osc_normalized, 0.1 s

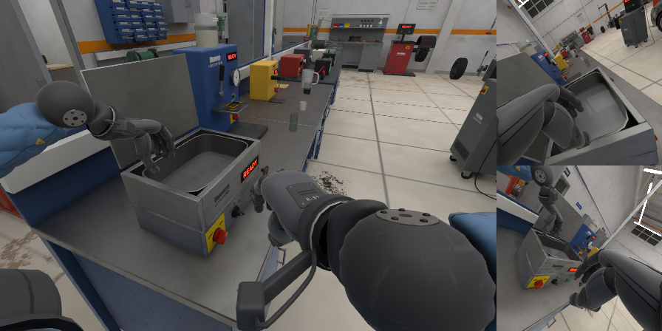R 333 172 309, 27 32 -91, 59 69 42, 31, tips 15 27 125, 26 74 125, 6 75 125, -15 75 121. L 377 498 283, 19 -5 -98, -93 -32 -17, 40, tips 16 -18 124, 26 -75 124, 6 -75 125, -15 -75 121. Head 36 32. Camera 113 55 564, 69 49 -53, 58 -81 0

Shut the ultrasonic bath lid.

[0.000, 0.000, 0.000, 0.000, 0.000, 0.000, 0.35, 0.000, 0.000, 0.000, 0.000, 0.000, 0.000, 0.000, 0.000, 0.000, 0.000, 0.000, 0.000, 0.027, 0.026, 0.082, -0.050, -0.017, 0.098, 0.18, 0.000, 0.000, 0.000, 0.000, 0.000, 0.000, 0.000, 0.000, 0.000, 0.000, 0.000, 0.000, 0.000, 0.000]
